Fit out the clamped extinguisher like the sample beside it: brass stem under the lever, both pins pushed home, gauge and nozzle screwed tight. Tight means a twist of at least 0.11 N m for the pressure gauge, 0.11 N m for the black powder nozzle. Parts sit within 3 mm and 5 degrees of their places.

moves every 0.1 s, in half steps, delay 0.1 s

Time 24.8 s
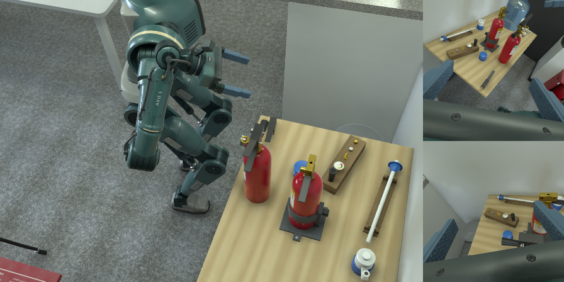C553 R503711458590544501500502400110e427750428 L528708572510545411402492484110e512749655

hold
B500499499
B501496496
B502491491
B502487486
B503483482
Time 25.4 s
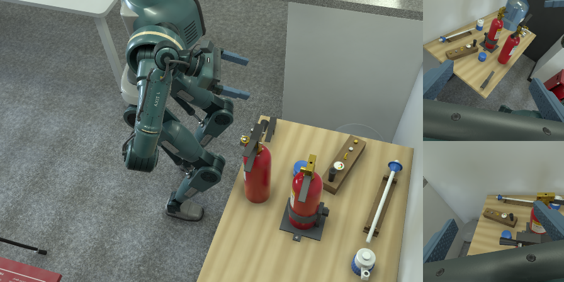C553 R501711454590544499498502400110e424750425 L529708568509545411401492486110e514749650

B503479478
B504475474
B504472470
B505469467
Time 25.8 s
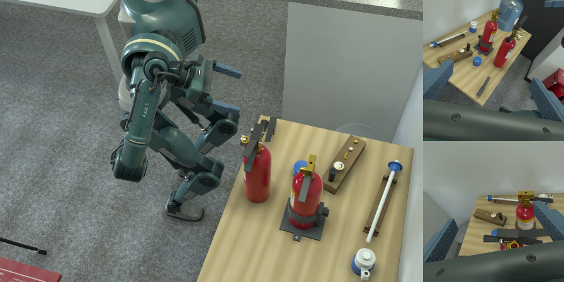C553 R493711438589544492490502401110e415750416 L529708549502545411401492494110e521749633

B505466464
B506464462
B506462460
B506461459
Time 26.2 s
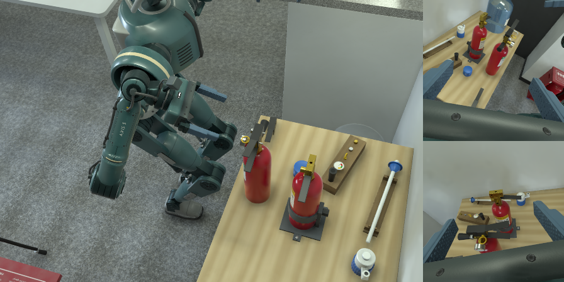C553 R481711419588544483481502402110e399750403 L528708527493545411400492503110e529749608

B505460458
B505460458
B506460458
B506461459
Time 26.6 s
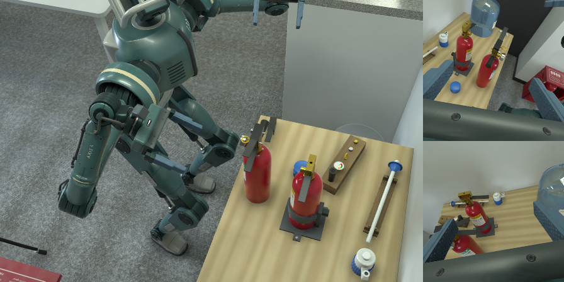C553 R463711397585544473469502405110e380750391 L523708498482545413402492516110e533749578

B506463461
B505464462
B505466464
B504469467
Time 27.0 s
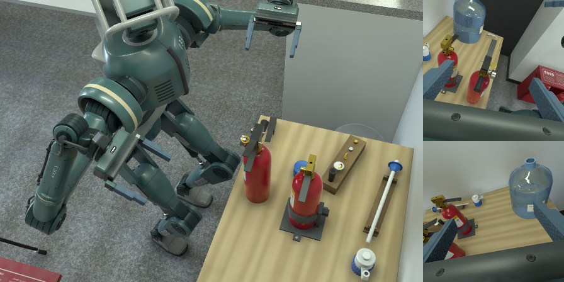C553 R445711378582544463458502409110e361750382 L515708472472545415404492527110e535749551

B504472470
B504475474
B504479478
B503483482
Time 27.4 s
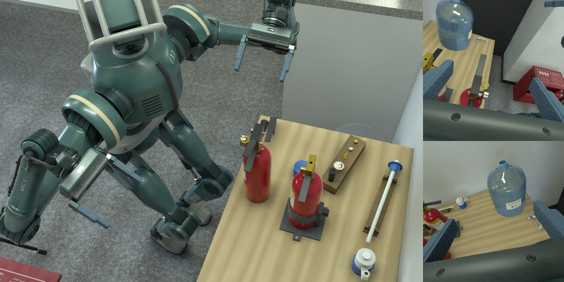C553 R429711366578544457451502413110e348750377 L507708453465545418407492535110e534749532

B502487486
B502491490
B501495495
hold
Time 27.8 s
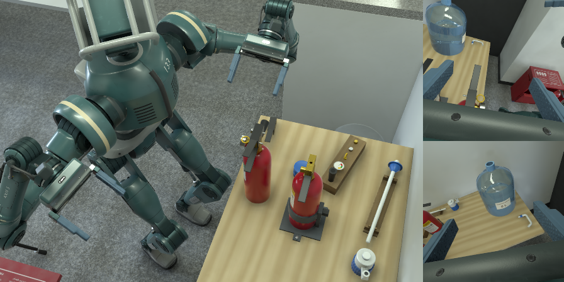C553 R422711361577544454447502415110e342750375 L504708445462545419408492538110e533749524

hold
hold
hold
hold
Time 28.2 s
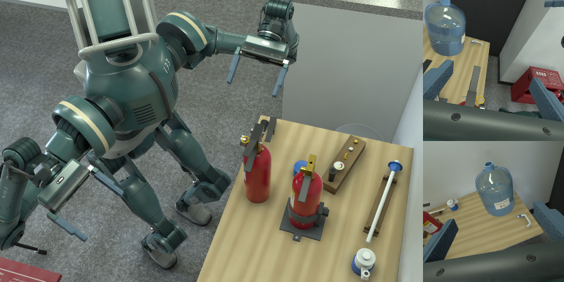C553 R422711361577544454447502415110e342750375 L504708445462545419408492538110e533749524

hold
L505532510496500500500
L510568521493498500500
L515592529493498500500
L517598530493498500500
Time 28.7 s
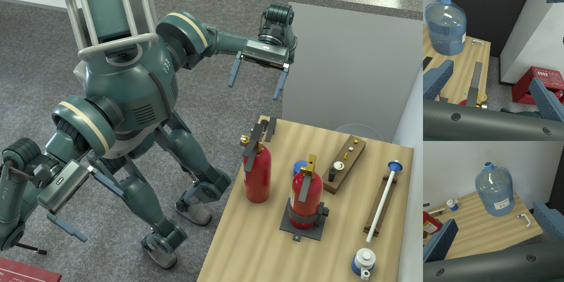C553 R422711361577544454447502415110e342750375 L505717448463542417408493538110e529760534

L515604529493498500500e439588573
L515606529496498500500e430584569
L513608527496500500500e424574563
L514608526496500500500e419566560
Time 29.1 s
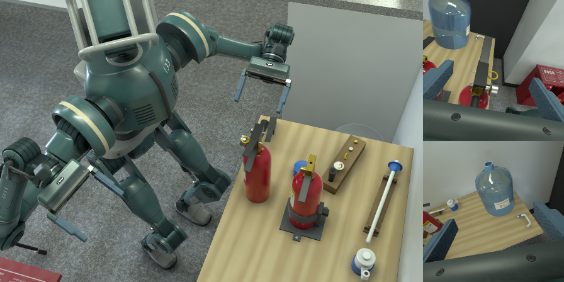C553 R422711361577544454447502415110e342750375 L509738454465538415407495537110e515777548

L513608525496498500500e414560552
L513608525496498500500e413552544
L511610524497498501500e415544536
L511610519497498501500e419538526
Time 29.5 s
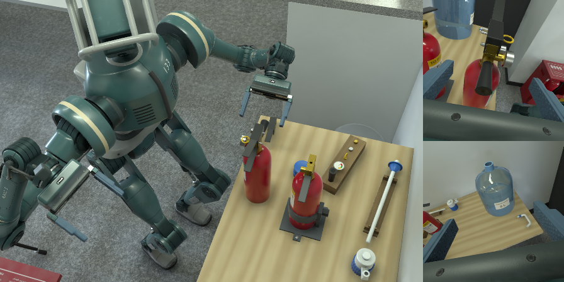C553 R422711361577544454447502415110e342750375 L511761459465535413407497536110e497789558

L512608515496498500500
L510608511493500500500
L505602503493500500500
L500592493494498498500
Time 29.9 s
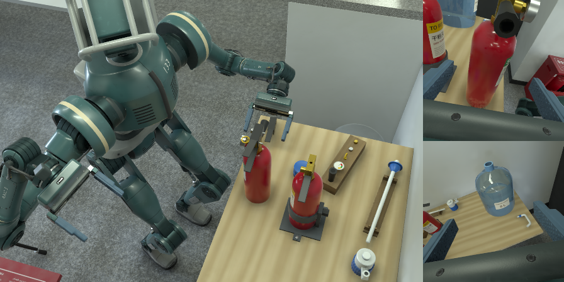C553 R422711361577544454447502415110e342750375 L514786462466530411406498535110e482795560

L496564483494498498500
L492538479496498500500
L496516483
hold
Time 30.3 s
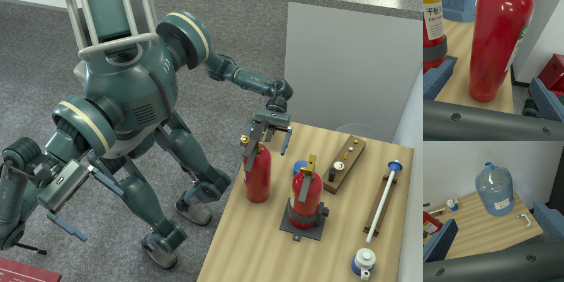C553 R422711361577544454447502415110e342750375 L513796458468527409406500534110e477798558

hold
hold
hold
L490510467
L481520438e499520457
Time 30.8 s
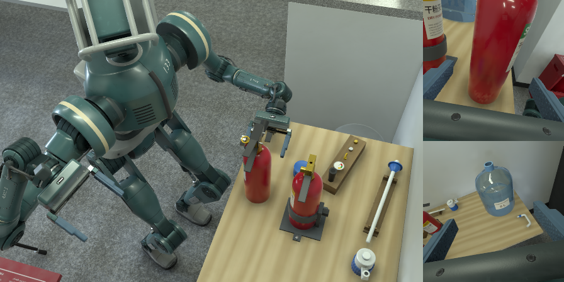C553 R422711361577544454447502415110e342750375 L512796456468528409406500534110e477798557

L476522423
L476520430
L479516444
L485512457
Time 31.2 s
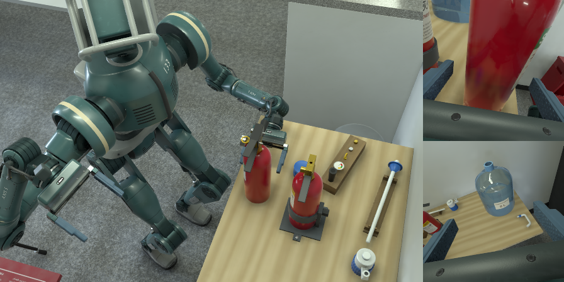C553 R422711361577544454447502415110e342750375 L507801441468528410406500534110e477802547

L492506476
hold
hold
L502500501500500500460
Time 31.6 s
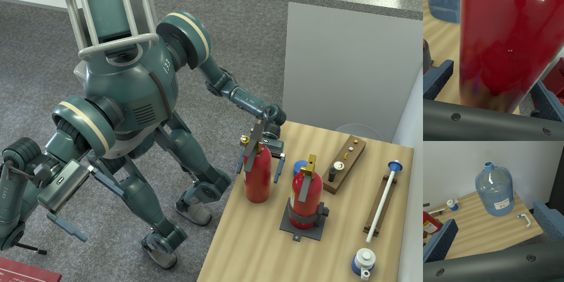C553 R422711361577544454447502415110e342750375 L506802438468528409406500534110e477803545

L502502501500500500460
L500500500500500500460
L500500500500500500460
L500500500500500500460
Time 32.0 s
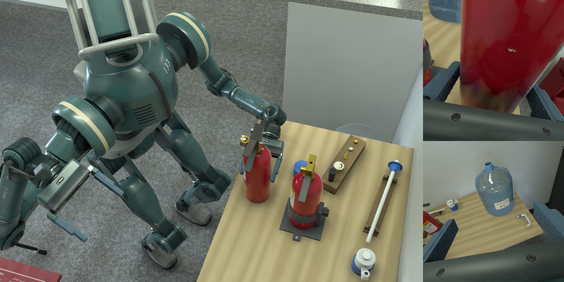C553 R422711361577544454447502415110e342750375 L506802438468528410406500534086e477803545

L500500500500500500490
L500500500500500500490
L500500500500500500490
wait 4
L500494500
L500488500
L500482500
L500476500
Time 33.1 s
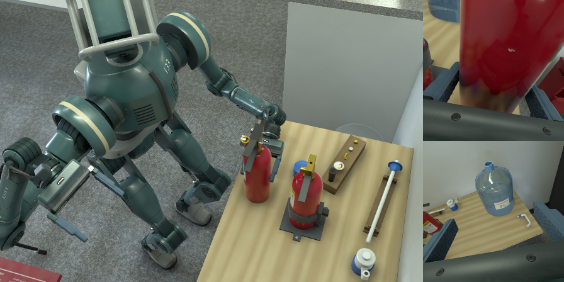C553 R422711361577545454447502415110e342750375 L506802438468529410406499534086e478803545

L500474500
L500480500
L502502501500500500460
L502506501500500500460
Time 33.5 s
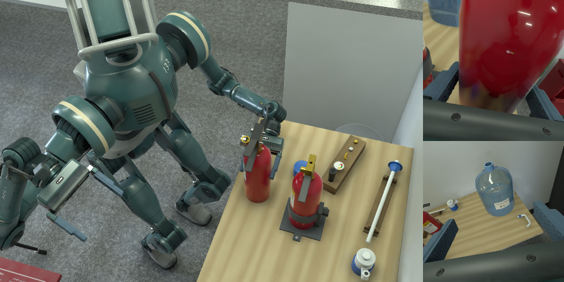C553 R422711361577544454447502415110e342750375 L507798438468528410406500534087e479802545

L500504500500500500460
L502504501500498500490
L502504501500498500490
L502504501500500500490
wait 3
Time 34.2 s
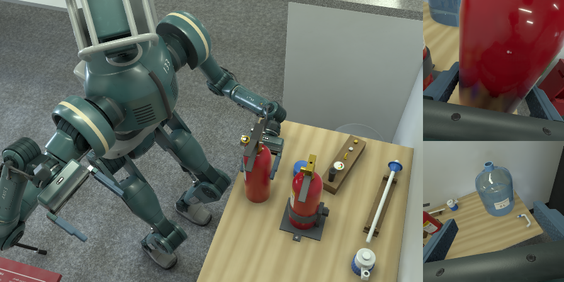C553 R422711361577544454447502415110e342750375 L506798438468527409406500534086e479802545

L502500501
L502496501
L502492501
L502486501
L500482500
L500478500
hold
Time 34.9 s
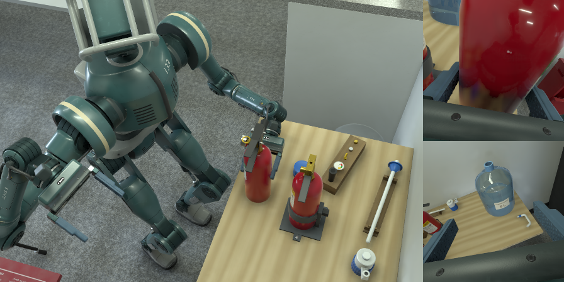C553 R422711361577545454447502415110e342750375 L507797438468529410406500534086e480802545

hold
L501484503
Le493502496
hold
